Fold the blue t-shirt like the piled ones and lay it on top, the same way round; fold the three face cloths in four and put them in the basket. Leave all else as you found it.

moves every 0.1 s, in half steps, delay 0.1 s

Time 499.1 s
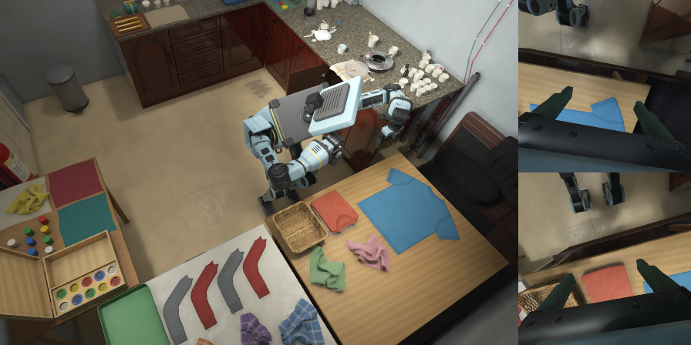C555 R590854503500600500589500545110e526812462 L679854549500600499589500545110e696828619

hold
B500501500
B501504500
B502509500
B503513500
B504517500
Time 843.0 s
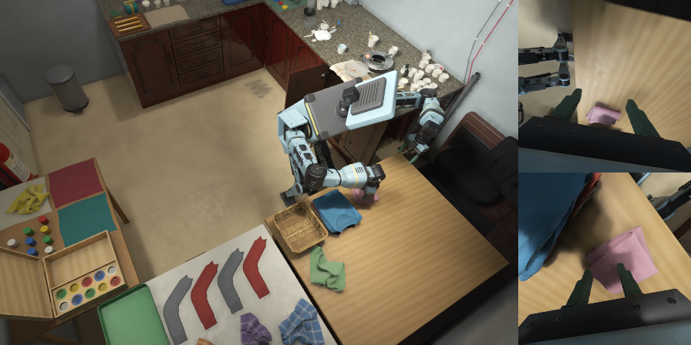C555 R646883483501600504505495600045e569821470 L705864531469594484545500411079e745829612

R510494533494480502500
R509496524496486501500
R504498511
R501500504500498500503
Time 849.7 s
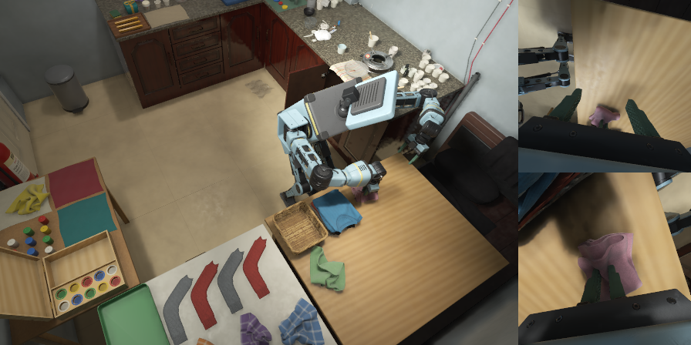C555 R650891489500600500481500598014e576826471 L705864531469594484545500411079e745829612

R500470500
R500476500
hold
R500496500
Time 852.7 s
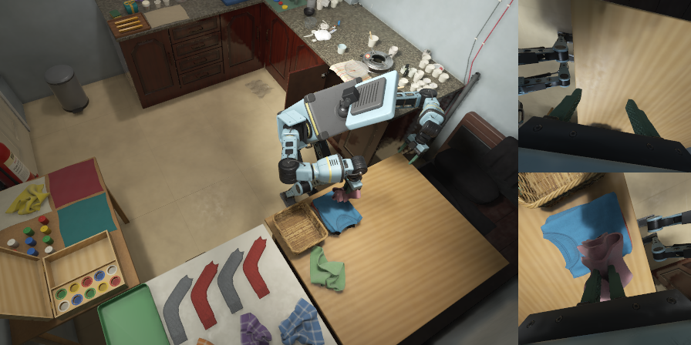C555 R611856469500600500467500594014e537812470 L705864531469594484545500411079e745829612

R426498461500494500500
R427500463498494501500
R426500461498494501500e439510520
R425502459501494502500e442510521
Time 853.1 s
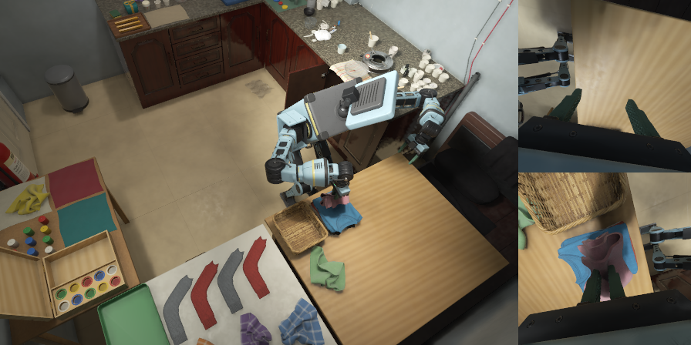C555 R595855460500600500463501593014e523815473 L705864531469594484545500411079e745829612

R422504456501494502500e442514523
R422508456500494500500
R423508458500494500500
R425508459500494500500
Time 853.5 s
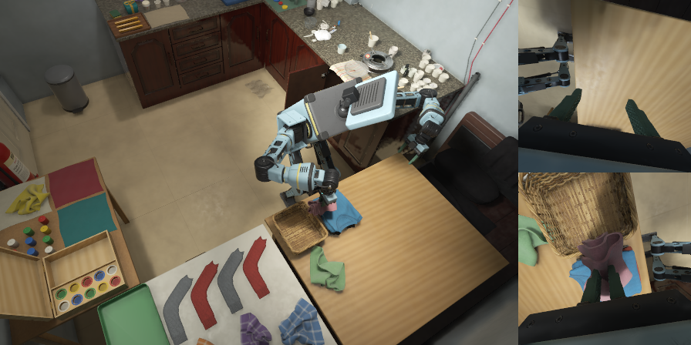C555 R578857450500600500459500591014e510818477 L705864531469594484545500411079e745829612

R431510461500494500500
R438512465500494500500
R444514469500494500500
R452518473
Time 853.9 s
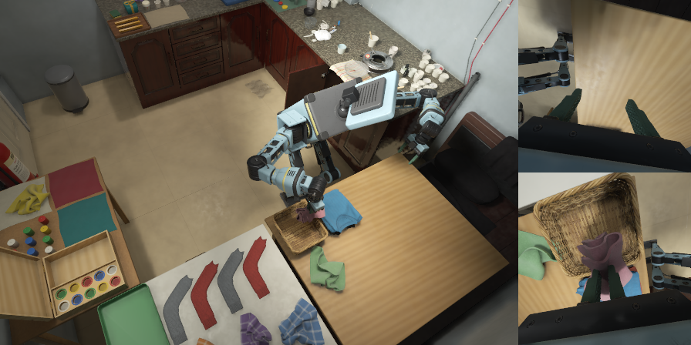C555 R564859442501600500456500590014e502823482 L705864531469594484545500411079e745829612

R459524476498496501500e481508513
R465536479e483506512
R468546482500498500500
R474552486500498500500
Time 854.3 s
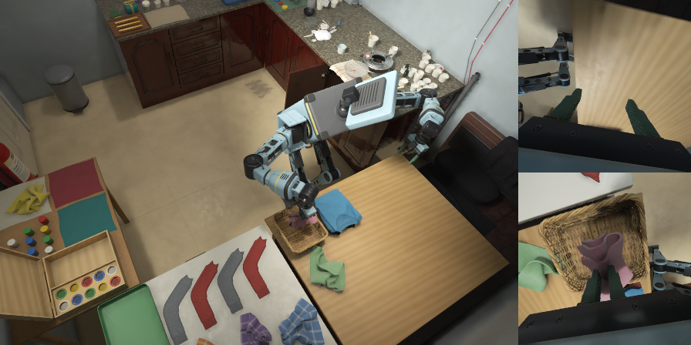C555 R555865437500600500454500589014e497825485 L705864531469594484545500411079e745829612

R481552488
R490546491500498500500
R497540492
R504536492
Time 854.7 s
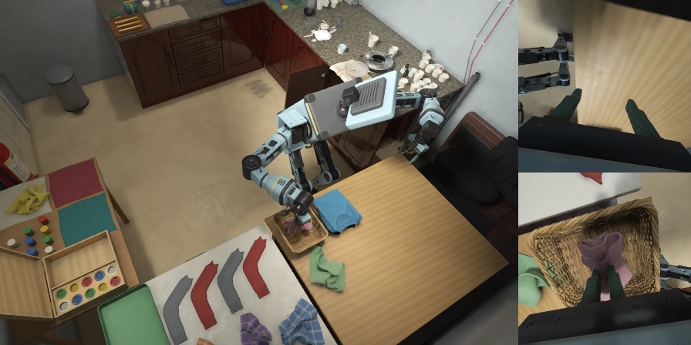C555 R552876435500600500453500588014e495829486 L705864531469594484545500411079e745829612

R507532489
R506526487
R507520485497498499500
R510514481495498498500
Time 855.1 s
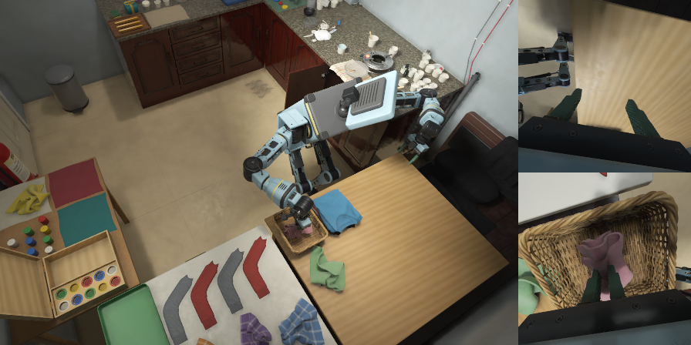C555 R553883432500600500453500588014e496831485 L705864531469594484545500411079e745829612

R511510479495498498500
R508506486
R504502494497500499500
hold
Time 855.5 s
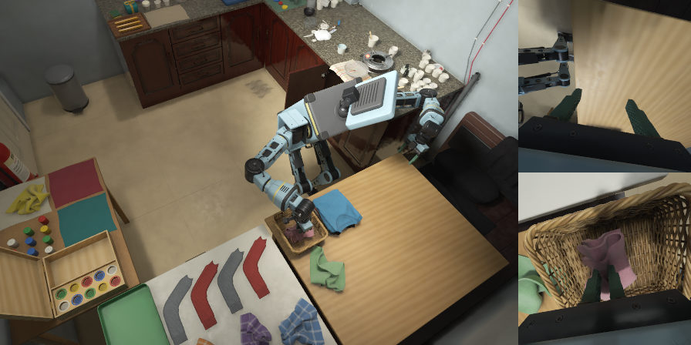C555 R555885429501600497452503588014e498831483 L705864531469594485545500411079e745829612

hold
hold
R504504492499500498500
R507508485497500497500
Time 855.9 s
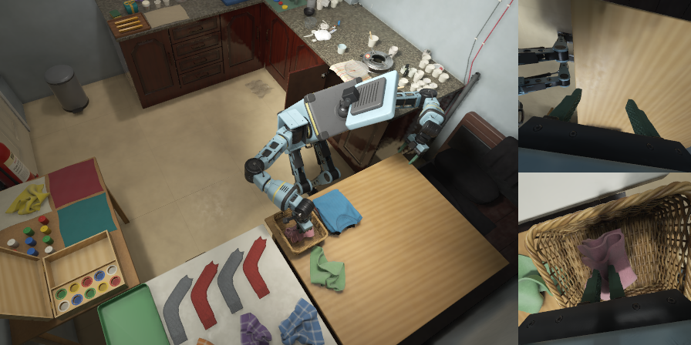C555 R555885429502600496453504588014e498831483 L705864531469594484545500411079e745829612

R509510488
R504510494
R500510500
R499512503503498501500
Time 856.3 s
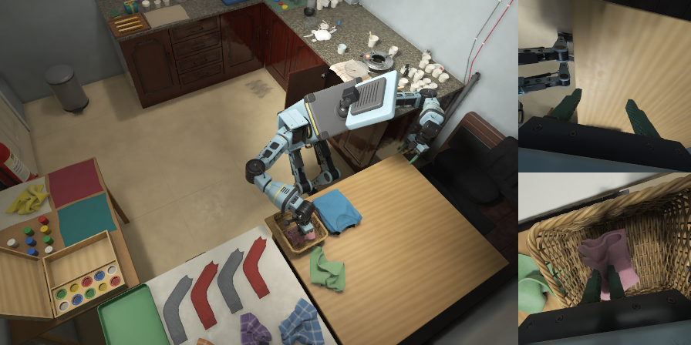C555 R556887427503600495453506588014e499832483 L705864531469594484545500411079e745829612

R498512505505498502500
R498510505
R496510508503500501500
R495510508503500501500
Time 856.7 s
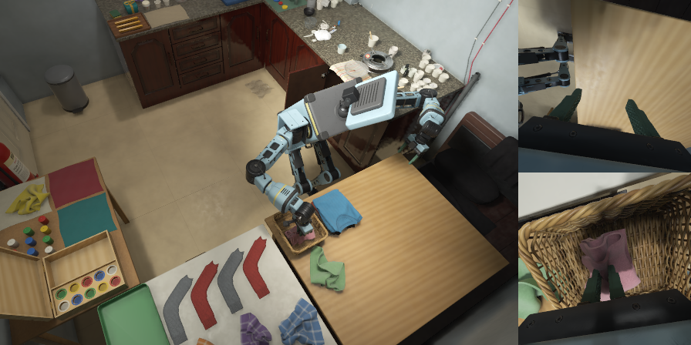C555 R555889428502600497452503588014e499833482 L705864531469594485545500411079e745829612

R495508508503500503500
R496508508e500494500
R498506507503498501500
R498504505
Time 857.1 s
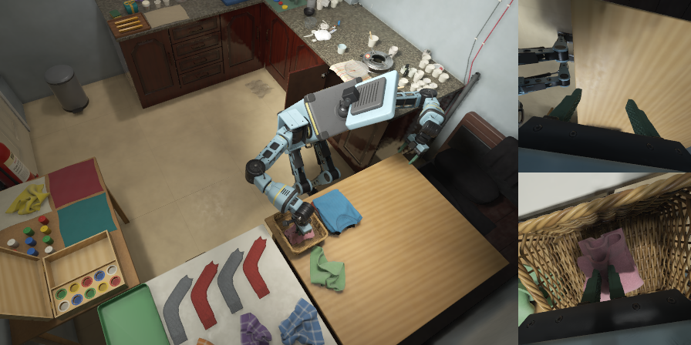C555 R554891429500600499452501588014e499832483 L705864531469594484545500411079e745829612

R497504503
hold
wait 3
R500502500
R500504500
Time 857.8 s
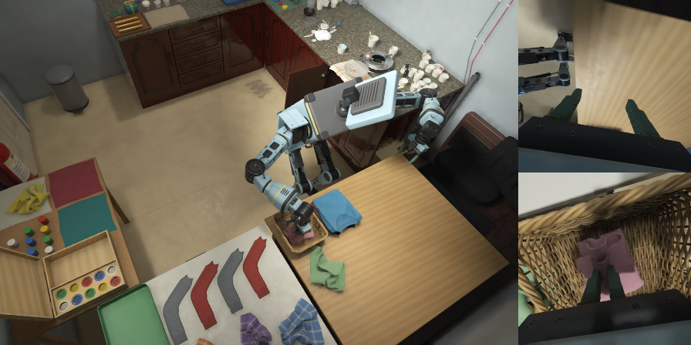C555 R554891430500600499452501588014e498832483 L705864531469594484545500411079e745829612

R500504500
R500504500
R500504500
hold
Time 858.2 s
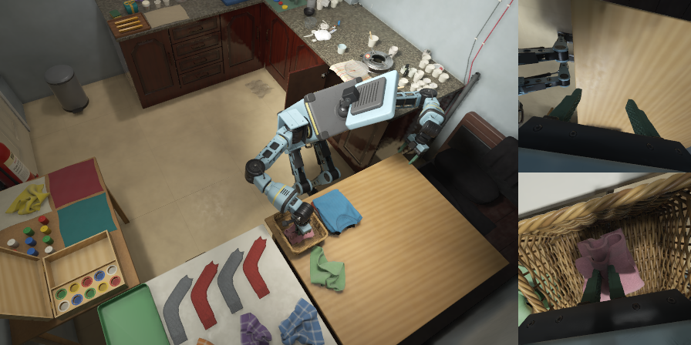C555 R554892430500600499452501588014e498832483 L705864531469594484545500411079e745829612

R500502500500502500510
R500502500500502500508
R500502500500500500506
hold
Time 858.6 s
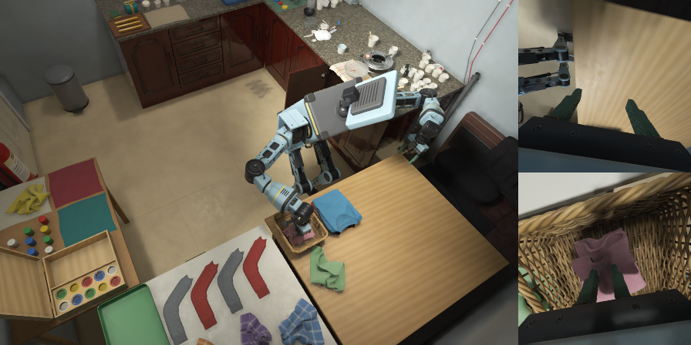C555 R554892430500600499453501588022e498833483 L705864531469594484545500411079e745829612

hold
R500502500
R500504500500500500508
R500504500
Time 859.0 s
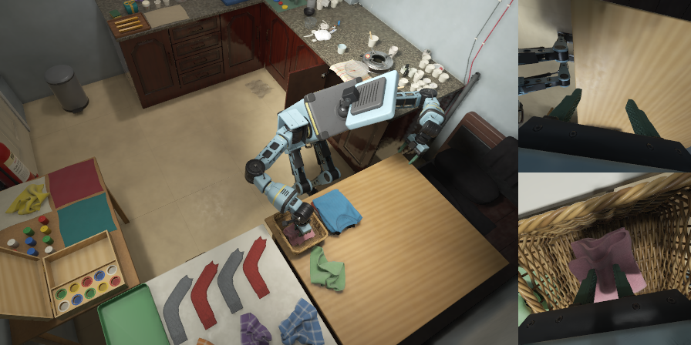C555 R554893430500600499453501588037e498833483 L705864531469594484545500411079e745829612

R500504500500500500508
hold
R500502500500500500508
R500502500
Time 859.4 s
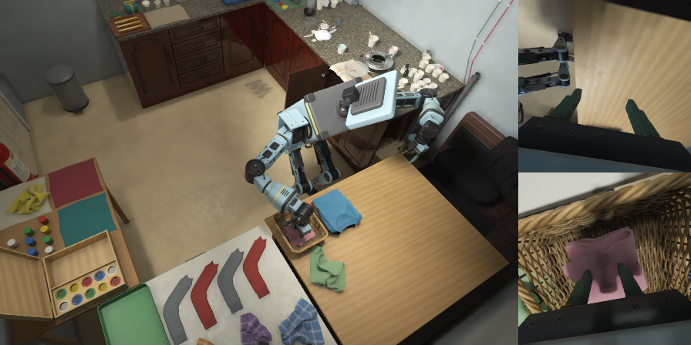C555 R554893430500600499453501588052e498833483 L705864531469594484545500411079e745829612

hold
R500502500
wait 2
R500478500
R500452500502500499500
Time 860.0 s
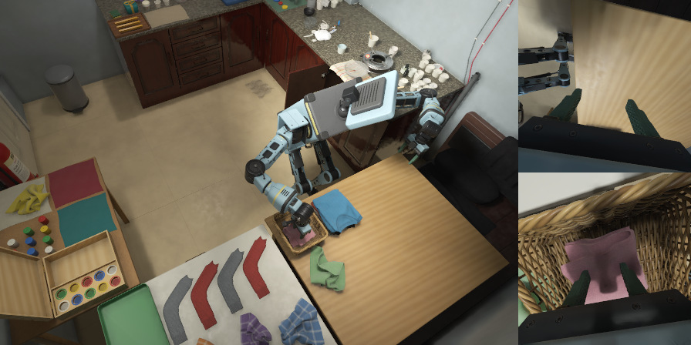C555 R554893430500600499453500588054e498833483 L705864531469594484545500411079e745829612

R499432498502498499500
R499424496
R499422481500496500500
R500424466500494500500
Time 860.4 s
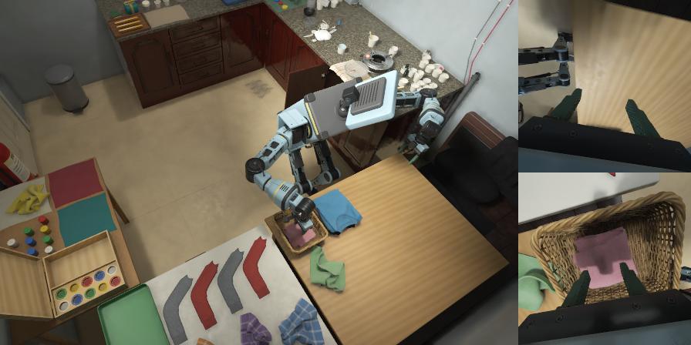C555 R554878429500600500452500588054e499830483 L705864531469594484545500411079e745829612

R501436457501494502500e534472481
R502452459500494500500e534472481
R499474475
R499492492
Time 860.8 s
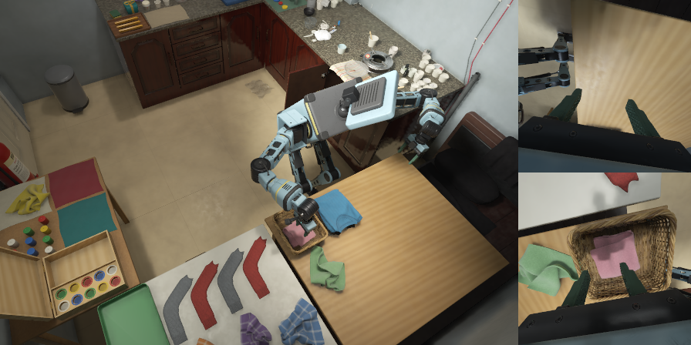C555 R554866420501600500448500585054e505824479 L705864531469594485545500411079e745829612

hold
hold
R495514508501502502493
R490528519501502502487
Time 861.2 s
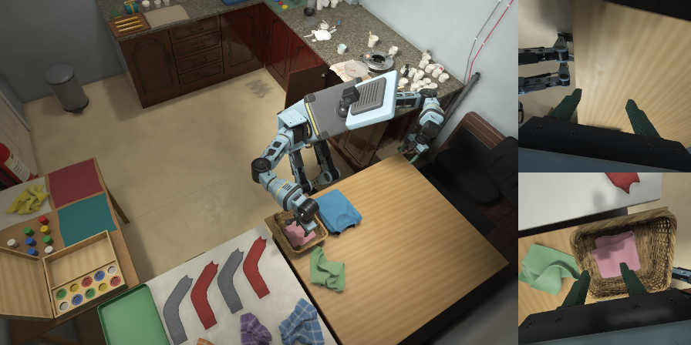C555 R554866420500600500448500585053e506824479 L705864531469594484545500411079e745829612

R486542526500502500500
R487552528500504500493
R487560524500504500500
R493560515500504500493
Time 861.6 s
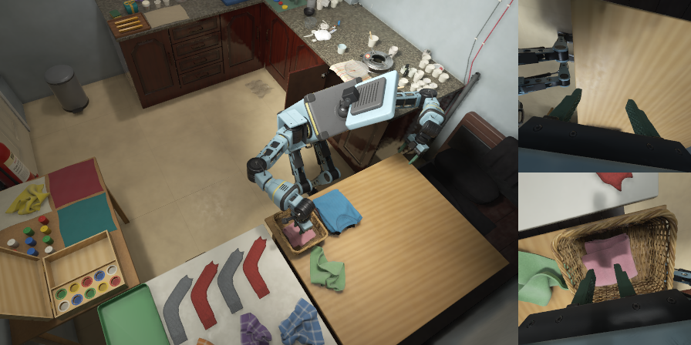C555 R551875426500600500450499587034e501828482 L705864531469594484545500411079e745829612

R495562510
R498564505500500500493
R499556503
R499542503
